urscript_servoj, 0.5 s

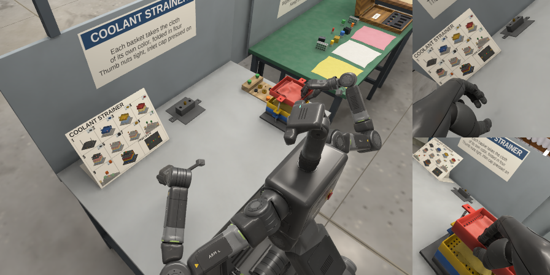R joints 146 127 -102 109 105 -84 -28, 276 -526 172, 28 19 -94, 90 29 32, 0, tips 18 41 123, 21 55 127, 4 50 125, -12 45 121, -28 49 109. L joints 55 76 -32 131 76 -80 42, 396 279 163, -1 -9 -100, -99 17 0, 28, tips 15 -25 124, 24 -68 125, 6 -69 125, -10 -40 66, -22 -39 59. Torso joints 270. Base. Camera -143 674 1188, 45 -49 -75, -73 -68 0
servoj([2.5467, 2.2235, -1.7784, 1.8997, 1.8264, -1.4671, -0.4946]) # right
rq_move(255) # right
set_thumb([0.018, 0.041, 0.123]) # right
set_index([0.021, 0.055, 0.127]) # right
set_middle([0.004, 0.050, 0.125]) # right
set_ring([-0.012, 0.045, 0.121]) # right
set_little([-0.028, 0.049, 0.109]) # right
servoj([0.9530, 1.3219, -0.5530, 2.2822, 1.3246, -1.3928, 0.7255]) # left
rq_move(181) # left
set_thumb([0.015, -0.025, 0.124]) # left
set_index([0.024, -0.068, 0.125]) # left
set_middle([0.006, -0.069, 0.125]) # left
set_ring([-0.010, -0.040, 0.066]) # left
set_little([-0.022, -0.039, 0.059]) # left
set_torso([0.270])
set_base([0.000, 0.000, 0.0000])

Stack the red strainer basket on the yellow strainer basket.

servoj([2.5468, 2.2408, -1.7929, 1.9034, 1.8214, -1.4538, -0.5133]) # right
set_thumb([0.024, 0.088, 0.087]) # right
set_index([0.018, 0.021, 0.107]) # right
set_middle([0.005, 0.036, 0.116]) # right
set_ring([-0.011, 0.040, 0.118]) # right
set_little([-0.027, 0.049, 0.109]) # right
servoj([0.9512, 1.3225, -0.5535, 2.2821, 1.3236, -1.3908, 0.7252]) # left
rq_move(179) # left
set_thumb([0.015, -0.026, 0.124]) # left
set_middle([0.006, -0.068, 0.125]) # left
set_little([-0.021, -0.039, 0.059]) # left
